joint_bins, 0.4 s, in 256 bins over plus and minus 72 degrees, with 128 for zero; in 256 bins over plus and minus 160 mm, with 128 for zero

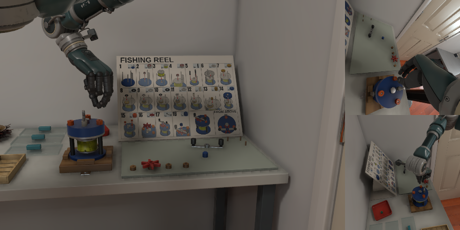R joints 107 40 -121 94 -82 105 -6, 492 -251 171, 0 2 -100, -58 -82 -2, 5, tips 15 36 125, 21 57 125, 4 56 125, -10 40 66, -22 39 59. Torso joints 773. Base. Camera -369 -321 361, 96 -14 -26, -14 -99 1

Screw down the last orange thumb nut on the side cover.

139 142 121 164 82 109 68 12 128 128 128 128 128 128 128 128 128 128 128 128 128 128 128 128 128 128 128
